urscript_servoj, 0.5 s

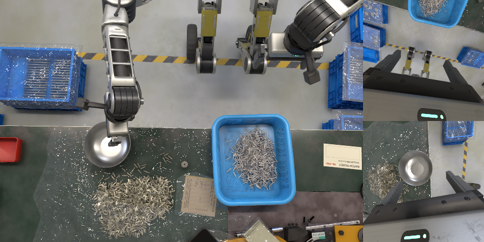R joints 112 40 -102 53 -100 102 -91, 565 -434 179, 6 -36 -93, -99 -15 -1, 110. L joints 141 4 -115 62 143 -100 51, 431 13 303, 0 0 -100, 0 -100 0, 110. Torso joints 226. Camera 725 -230 1022, -20 0 -98, -1 100 0
servoj([1.9627, 0.6998, -1.7819, 0.9183, -1.7408, 1.7870, -1.5902]) # right
rq_move(0) # right
servoj([2.4568, 0.0670, -2.0008, 1.0760, 2.4901, -1.7475, 0.8928]) # left
rq_move(0) # left
set_torso([0.226])

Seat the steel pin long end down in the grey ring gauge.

servoj([1.8608, 0.6594, -1.7915, 0.7823, -1.7610, 1.6912, -1.4753]) # right
rq_move(175) # right
servoj([2.3935, 0.1854, -1.9184, 1.2666, 2.4492, -1.4527, 1.0594]) # left
rq_move(63) # left
set_torso([0.224])
